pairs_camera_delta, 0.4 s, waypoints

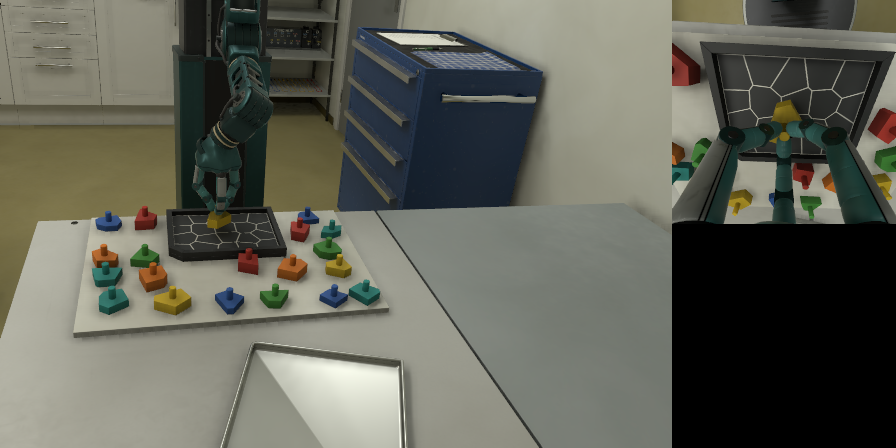R -257 -39 1331, -10 88 46, 97 18 -14, 7, tips 0 -11 151, 10 6 151, -10 6 151. Base. Camera 691, 10 -88 -46

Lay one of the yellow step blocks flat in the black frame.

position x=-6 y=-22 z=+49 rotation rx=-1.5 ry=+14.7 rz=+7.7 grip=-7 thumb thumb_x=+0 thumb_y=+12 thumb_z=-7 index index_x=-16 index_y=-9 index_z=-11 middle middle_x=+16 middle_y=-9 middle_z=-11 | base forward=+1 left=+0 turn_left=+0.0
